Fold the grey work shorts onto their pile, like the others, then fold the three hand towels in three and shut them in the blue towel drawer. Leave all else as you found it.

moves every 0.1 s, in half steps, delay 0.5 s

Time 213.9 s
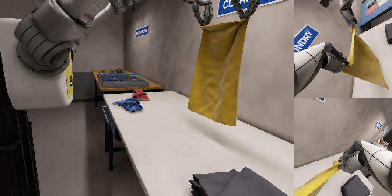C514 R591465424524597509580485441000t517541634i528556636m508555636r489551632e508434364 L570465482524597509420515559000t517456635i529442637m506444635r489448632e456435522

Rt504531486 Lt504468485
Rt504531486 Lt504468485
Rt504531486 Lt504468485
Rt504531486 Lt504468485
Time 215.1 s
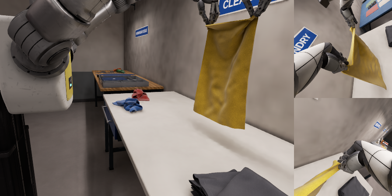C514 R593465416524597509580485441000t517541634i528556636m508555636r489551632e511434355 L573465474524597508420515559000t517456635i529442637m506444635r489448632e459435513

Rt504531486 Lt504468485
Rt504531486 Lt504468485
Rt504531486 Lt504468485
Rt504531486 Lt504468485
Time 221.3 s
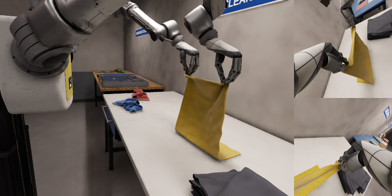C514 R573523408509600504581495442000t517540635i527555636m508555636r489551632e519449342 L552523467509600503418505558000t517455635i529442637m506443635r489448632e456439521

Rt504532486 Lt504468485 B450500500
Rt504532486 Lt504468485 B445500501
Rt504532486 Lt504468485 B448500501
Rt504532486 Lt504468485 B457500500
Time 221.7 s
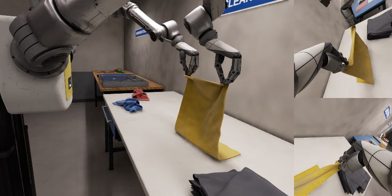C514 R572524408508600503581495442000t517540635i527555636m508555636r489551632e518449342 L551524467508600503418505558000t517455635i529442637m506443635r489448632e455438520

R510510503498500502500t504532486 Lt504468485 B472500500
Rt504532486 Lt504468485
Rt504532486 Lt504468485
Rt504532486 Lt504468485
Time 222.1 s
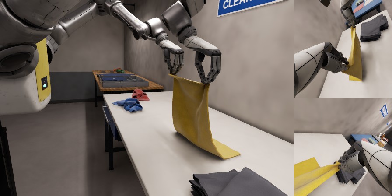C514 R550522400509600504581495442000t517540635i527555636m508555636r489551632e500448335 L529522459509600504418505558000t517455635i529442637m506443635r489448632e437438514

Rt504532486 Lt504468485
Rt504532486 Lt504468485
Rt504532486 Lt504468485
Rt504532486 Lt504468485
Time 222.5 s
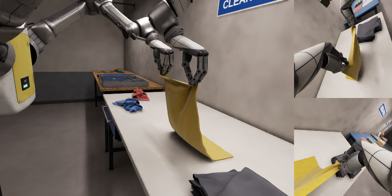C514 R541523397508600503581495442000t517540635i527555636m508555636r489551632e489449332 L521523456509600503418505558000t517455635i529442637m506443635r489448632e426439510

Rt504532486 Lt504468485
Rt504532486 Lt504468485
Rt504532486 Lt504468485
R496496500t504532486 L494498499t504468485
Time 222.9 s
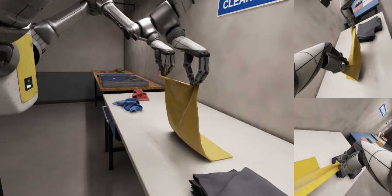C514 R542523397508600503581495442000t517540635i527555636m508555636r489551632e488449332 L521523456509600503418505558000t517455635i529442637m506443635r489448632e425438510

Rt504532486 Lt504468485
Rt504532486 Lt504468485
Rt504532486 Lt504468485
Rt504532486 Lt504468485
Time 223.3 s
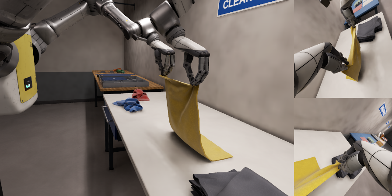C514 R542523397508600503581495442000t517540635i527555636m508555636r489551632e488449332 L521523456508600503418505558000t517455635i529442637m506443635r489448632e426439510

Rt504532486 Lt504468485
Rt504532486 Lt504468485
Rt504532486 Lt504468485
Rt504532486 Lt504468485
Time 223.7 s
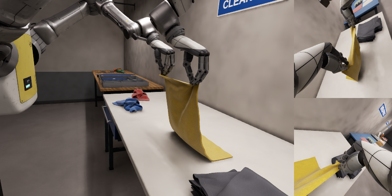C514 R542523397508600503581495442000t517540635i527555636m508555636r489551632e488449332 L521523456509600503418505558000t517455635i529442637m506443635r489448632e426439510

Rt504532486 Lt504468485
Rt504532486 Lt504468485
Rt504532486 Lt504468485
Rt504532486 Lt504468485
R494504497t504532486 L492504499t504468485
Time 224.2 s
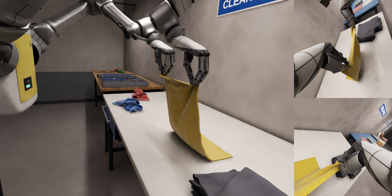C514 R542523397508600503581495442000t517540635i527555636m508555636r489551632e488449332 L521523456508600503418505558000t517455635i529442637m506443635r489448632e426439510

R490510497t504532486 L488510499500502500500t504468485
R484520495500500502500t504532486 L482520496500506502500t504468485
R479528492t504532486 L476530496500508504500t504468485
R473538490498500504500t504532486 L470540493500510504500t504468485
R469544489498500504500t504532486 L465544491500510504500t504468485
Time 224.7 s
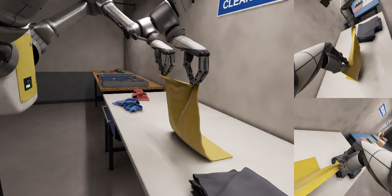C514 R542523397508600503581495442000t517540635i527555636m508555636r489551632e488449332 L521523456508600503418505558000t517455635i529442637m506443635r489448632e426439510

R467546489498500504500t504532486 L463546491498512504500t504468485e511522509
R467546487497500506500t504532486 L463550491497512506500t504468485e513524509
R467548487497500506500t504532486 L463550491499512506500t504468485e515528511
R469548487497500506500t504532486 L465550491499512506500t504468485e515528511
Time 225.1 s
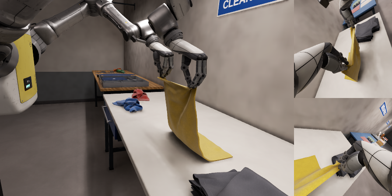C514 R540526397508600503581496442000t517540635i527555636m508555636r489551632e489450331 L519526455508600503420504560000t517455635i529442637m506443635r489448632e426440511

R469548489t504532486 L465550491497512506500t504468485e515528509
R469548489498500504500t504532486 L463550491497512506500t504468485
R467548487497500506500t504532486 L463550491500514504500t504468485
R465548487t504532486 L461550488500516504500t504468485
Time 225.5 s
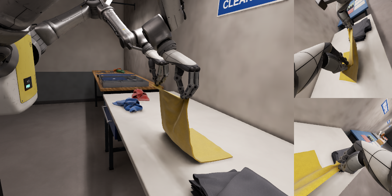C514 R534535395505600502582497442000t517540635i527555636m508555636r489551632e490452331 L513535453505600502425503566000t517455635i529442637m506443635r489448632e427443512

R465550487498502504500t504532486 L459552488497518506500t504468485
R463550487497500506500t504532486 L457552488497518506500t504468485
R463550485497500506500t504532486 L457552488497518506500t504468485
R465550485498500504500t504533485 L461550488498518504500t504468485
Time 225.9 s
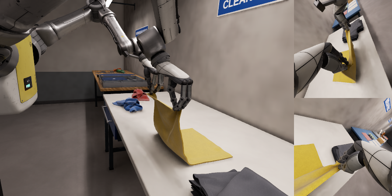C514 R528545393502600501582499442000t517540635i527555636m508555636r489551632e492456331 L507545451502600500431501572000t517455635i529442637m506443635r489448632e430447514

R475548490498500504500t504533485 L471550491498518504500t504468485
R486548495497500506500t504533485e512526519 L480550496499518506500t504468485
R502548500495500508500t504533486 L496550502497520508500t504468485
R516548503495500508500t504533485 L511548507497520508500t504469485
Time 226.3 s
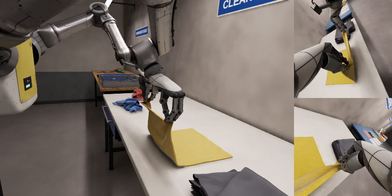C514 R521555390498600500581501442000t517540635i527555636m508555636r489551632e494460331 L501555449499600499440500580000t518455635i529441637m506443635r489448632e432454516

R529546509497500508500t504533485 L523548514495520508500t504469485
R535546509497500508500t504533485 L531546517495520508500t504469485
R539544510497500506500t504533485 L535544517495518508500t504469485
R537542511497500506500t504533485 L535542517497518508500t504469485e528582480
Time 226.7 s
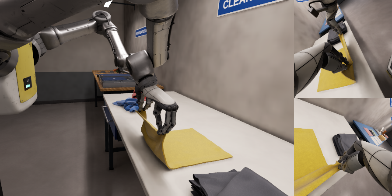C514 R516565389495600499581503442000t517540635i527555636m508555636r489551632e496465333 L496565447496600498450499587000t518455635i529441637m506443635r489448632e435464520

R537540511498500504500t504533485 L533542517497516506500t504469485e528570474
R537540509498500504500t504533485 L531540515498512504500t504469485
R535540509t504533485 L531540517498510504500t504469485
R535538509498500502500t504533485 L531538517500510504500t504469485
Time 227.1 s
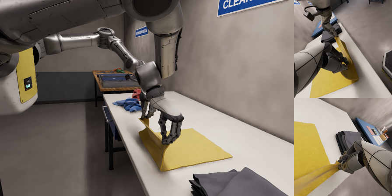C514 R522575391489599497581507442000t517540635i527555636m508555636r489551632e499472338 L501575449491599496462500593000t518455635i529440637m506443635r489448632e438485524

R537538511498498502500t504533485 L533538517500510504500t504469485
R539538510498498504500t504533485 L533538517500510504500t504469485
R537534509t504533485 L531534517500508504500t504469485
R534528507500500502500t504533485 L527528514500508502500t504469485
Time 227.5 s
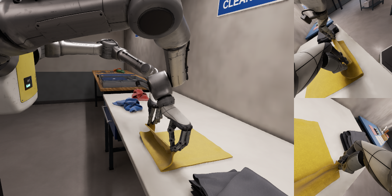C514 R530583394485599495581509441000t517540635i527555636m508555636r489551632e502479343 L509583452486599494472502596000t518455635i529439637m506443635r489448632e443499520

R524520504t504533485 L517522512500506502500t504469485
R514514501498500500500t504533485 L507514509500506500500t504469485
R506506499t504533485 L501506506502504500500t504469485
Rt504533485m497488494 Lt504469485
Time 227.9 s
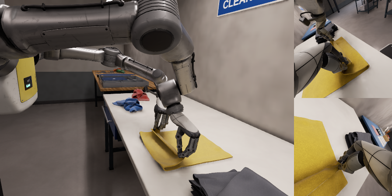C514 R538591397482598494581511442000t517540635i527555636m508555636r489551632e503487348 L517591455483598493478503598000t518455635i529439638m506443635r489448632e448510513

R498502496t504533485 L495500506t504469485
Rt504533485 Lt504469485
Rt504533485m501489494 Lt504469485
Rt504533485 Lt504469485
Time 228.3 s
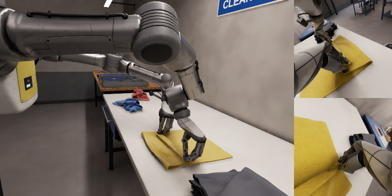C514 R544595399480598493580512442000t517540635i527555636m508555636r489551632e504492352 L522596457481598492482505598000t518454635i529439638m506443635r489448632e451517505

Rt504533485 Lt504469485
Rt503525489i495487494m499495496r500504500 Lt502477489i493518493m500504497r500496500
Rt500507496i498503499m499509499r500514501 Lt499498496i496501498m501493499r500486501
Rt498490500i499516500m499521502r500519501 Lt497516499i498489499m501485500r500481501
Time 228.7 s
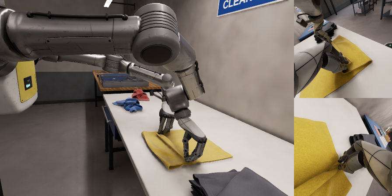C514 R544596399480598493580512442000t517540635i527555636m504554636r489551631e504493352 L522596457481598492483504598000t518454635i529439638m506443635r489448632e451517505

Rt498486500i499518500m500517500r500518500 Lt497519500i498488499m500484501r500482500
Rt497484500i499517499m500512499 Lt497520501i497488498m500488501r500490499
Rt499493500i499507500r500505499 Lt499508500i498495498m500496500r500495499
Ri500501500m500501500 L496498498500500500500t500501500i499500499
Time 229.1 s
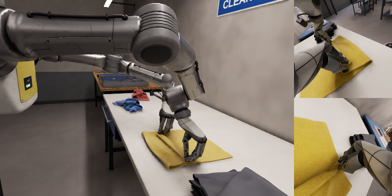C514 R544596399480598493580512442000t517540635i527555636m507554636r489552631e504493352 L522596457481598492483504598000t518454635i529438638m506443635r489447632e451517505

Rt500501500
Li500499500
Lt500495500i500501500m500501500r500504500
Lt501492499i500503500m500502500
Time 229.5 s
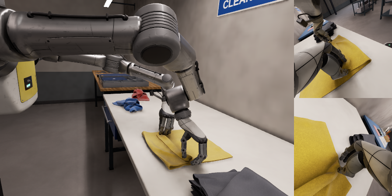C514 R544596399481598493580512442030t515528634i525574636m507573636r489573632e504493352 L522596458481598493483504598031t515472634i525425636m506426635r489427632e451517505

Lt500493499r500504500
R498498500 L498498500m500502500r500503500
R500498502502500498500 L500498502t499500500r500503500
R504500504502500496500 L506498503t499506501i500499500m500499500r500496500
R507500507503500494500 L510496503t499507501i500498500m500497500r500494500
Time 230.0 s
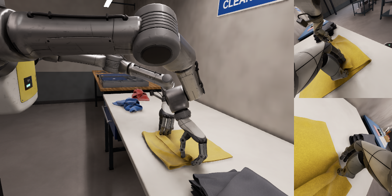C514 R544596399481598493580512442032t515526634i525575636m507574636r489575631e504493352 L522596458480598493483504598032t515472634i524424635m507425635r489426631e451517505

R513498507503498492500 L512496505500498498500m500498500
R515498507503496492500 L513498507502496498500
R515498507503496494500 L513498507502496498500
R515498507501496494500 L515498507502496498500
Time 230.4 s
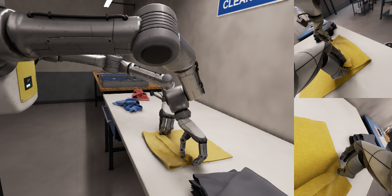C514 R544596399481598493580512442032t515526634i525575636m507574636r489575631e504493352 L522596458480598493483504598023t516466633i524427635m507428635r489431631e452517504

R518496506501496494500 L515498509502494496500
R515496507503496494500 L513498507
R515498507503496494500 L513496509502496496500
R515498507503496494500 L513496509502494498500
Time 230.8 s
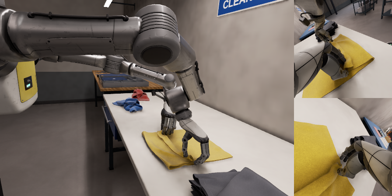C514 R547596400485599495582509443032t515526634i525575636m507574636r489575631e504493353 L525596459481598493482504598031t515473634i524425635m507426635r489425631e453518501

R518498506503496494500 L513496511502494498500
R517498508503496492500 L511496509502496498500
R516498505503496492500 L511496509502496496500
R516498505503496494500 L511496509502496496500
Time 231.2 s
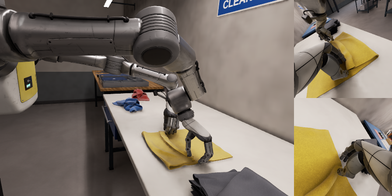C514 R551596402489599496583507445032t515526634i525575636m507574636r489575631e504494354 L529596461483598493479503598032t515473634i524425635m507426635r489425631e454518498

R517498508503496494500 L511496511502496496500
R517498508503496494500 L509494511502494498500
R514498505503496494500 L507494511
R512496505503496494500 L505496509502496498500
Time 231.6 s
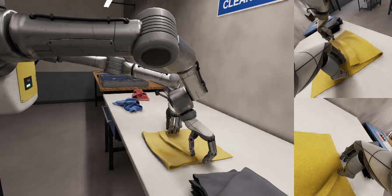C514 R556596404493600497585504448032t515526634i525575636m507574636r489575631e504494355 L533596463484598494475502597032t515473634i524425635m507426635r489425631e456519494

R510498503 L500496504
R506498503 L496494504502498498500
R502494502500498498500 L496490502502496498500e499496506
R502490502500494498500 L496488502502492498500e490490543
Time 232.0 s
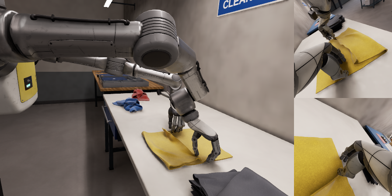C514 R560596405497600499587502451032t515526634i525575636m507574636r489575631e504495356 L537596465486599495472501596032t515473634i524425635m507426635r489425631e458519490

R504482504500490498500 L494482503502486498500
R507472507500486500500 L496474504502478496500
R509466507500482500500 L502468504502470496500
R513462507500480500500 L508464505502466496500
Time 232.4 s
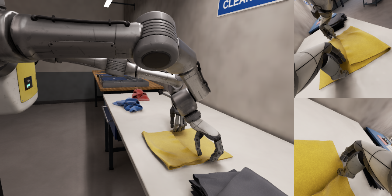C514 R563596406499600500588500452032t515526634i525575636m507574636r489575631e504496356 L539596467487599495470501595032t515473634i524425635m507426635r489425631e460519480

R515464507502478500500 L512464503504464496500
R515468509502478500500 L514468505505464494500
R515472509500478500500 L514474505505464494500
R515476509500478498500 L514478505504464496500e497460506
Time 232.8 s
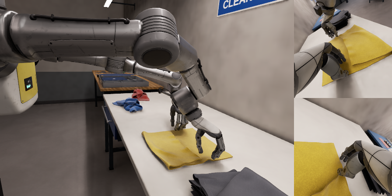C514 R564593407500600500591500458032t515526634i525575636m507574636r489575631e504494355 L541593468488599496461499592032t515473634i524425635m507426635r489425631e457515495

R515484509500478498500e500504498 L514482505502464496500e505458494
R515490507500478500500e500510498 L516488505505464494500
R515494507502480500500e502514500 L516494505504464496500
R515496509502482500500e502520500 L518496504502464496500
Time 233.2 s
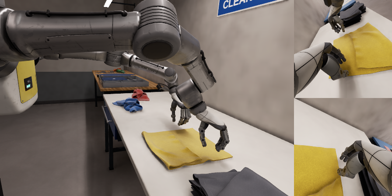C514 R567587409500600500596500473032t515526634i525575636m507574636r489575631e503490351 L544586469491600497439497579032t515473634i524425635m507426635r489425631e453506504

R515496509500482498500e502518504 L518498504502464498500
R515500509500482498500 L518500506502462498500
R515500509502484500500 L518498504502462496500
R515500509502484500500 L518500504502464496500
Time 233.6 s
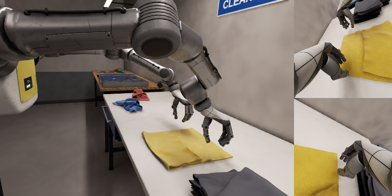C514 R571583411500600499599500489032t515526634i525575636m507574636r489575631e503489350 L548583470494600498420497560032t515473634i524425635m507426635r489425631e453495505

R515500511500484500500 L518500502504464498500
R513502511500484498500 L520502504504462498500
R513502511500484498500 L522500504504464498500e516516435
R515502511502482498500 L522504502504464498500e508532483
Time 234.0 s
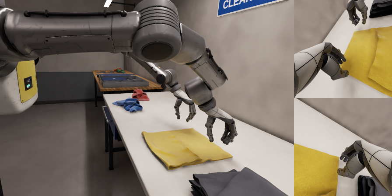C514 R575583413500600500600500502032t515526634i525575636m507574636r489575631e504491349 L552583472496600498407497536032t515473634i524425635m507426635r489425631e456486496

R515504513502482500500 L520506504502462498500e506540503
R515506513500484500500 L520508506502462496500e506544497
R513508511500486500500 L518510504502466496500e506550497
R511508509500486498500 L516508501500470496500e506552501
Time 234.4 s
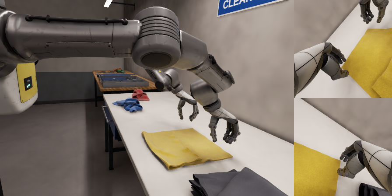C514 R579584415500600500599500514032t515526634i525575636m507574636r489575631e504495350 L557584473498600498401498510032t515473634i524425635m507426635r489425631e461480478

R508504505500490498500 L510506503500478498500e502546500
R502502504502494498500 L504504502500486498500e502538500
R498500504
hold
